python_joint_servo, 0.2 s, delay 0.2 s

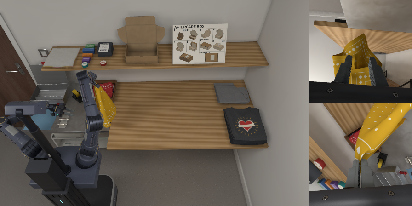R joints 6 -4 30 78 -29 79 -43, 443 -223 1322, 57 0 -82, -71 49 -50, 3. L joints 52 69 75 105 -33 45 -66, 453 42 971, -1 -88 -47, 100 -1 1, 30. Torso joints 518. Base. Camera -742 -705 2449, 66 3 -75, 1 -100 -3
right.servo_j([0.103, -0.061, 0.531, 1.362, -0.499, 1.378, -0.756])
right.gripper.move(0.003)
left.servo_j([0.914, 1.204, 1.315, 1.840, -0.571, 0.792, -1.144])
left.gripper.move(0.030)
torso.move(0.518)
base.move(0.000, 0.000, 0.000)

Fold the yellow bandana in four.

right.servo_j([0.103, -0.062, 0.531, 1.363, -0.500, 1.377, -0.755])
right.gripper.move(0.000)
